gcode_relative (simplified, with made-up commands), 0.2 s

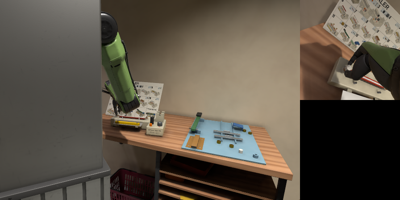R 540 -402 905, 0 0 -100, 69 -72 0, 9, tips 15 29 124, 16 62 125, 6 45 65, -10 42 57. Base. Camera -589 0 1235, 85 -48 -20, -49 -87 4

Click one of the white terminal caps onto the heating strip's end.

G91 G1 X0.1 Y-0.2 Z0.5 A0.0 B0.0 C0.0 S10.1
M100 (middle) 0.0 0.0 2.3
M100 (ring) 0.0 -1.8 6.0
